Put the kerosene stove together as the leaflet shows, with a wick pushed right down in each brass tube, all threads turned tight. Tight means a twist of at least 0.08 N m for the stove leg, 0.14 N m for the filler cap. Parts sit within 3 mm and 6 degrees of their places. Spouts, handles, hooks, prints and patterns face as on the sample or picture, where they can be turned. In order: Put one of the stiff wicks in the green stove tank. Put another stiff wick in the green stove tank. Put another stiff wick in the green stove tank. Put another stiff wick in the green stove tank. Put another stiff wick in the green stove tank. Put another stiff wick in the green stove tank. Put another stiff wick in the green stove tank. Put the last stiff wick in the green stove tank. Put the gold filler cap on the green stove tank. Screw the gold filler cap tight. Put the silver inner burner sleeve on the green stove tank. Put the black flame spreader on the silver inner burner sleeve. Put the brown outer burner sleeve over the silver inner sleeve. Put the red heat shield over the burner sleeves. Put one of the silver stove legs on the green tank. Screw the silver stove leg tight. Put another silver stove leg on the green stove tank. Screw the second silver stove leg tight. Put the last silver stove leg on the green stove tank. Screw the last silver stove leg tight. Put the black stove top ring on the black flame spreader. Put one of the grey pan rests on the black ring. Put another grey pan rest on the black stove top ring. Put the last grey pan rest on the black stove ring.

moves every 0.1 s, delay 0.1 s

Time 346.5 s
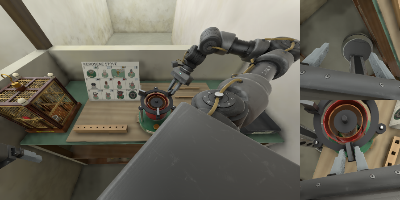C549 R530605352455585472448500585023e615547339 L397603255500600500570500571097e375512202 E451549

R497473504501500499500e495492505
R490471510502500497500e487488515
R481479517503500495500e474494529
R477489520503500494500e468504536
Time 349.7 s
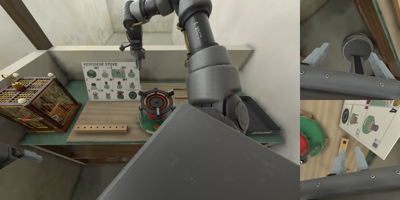C549 R481598400499600500448500586023e529507362 L397604255500600500570500571097e375512202 E451549

hold
hold
hold
hold
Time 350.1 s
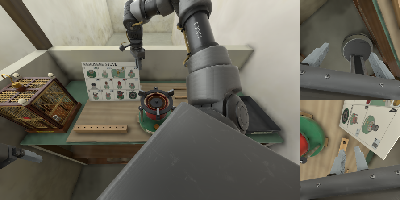C549 R481598400499600500448500586023e529507362 L397604255500600500570500571097e375512202 E451549

done
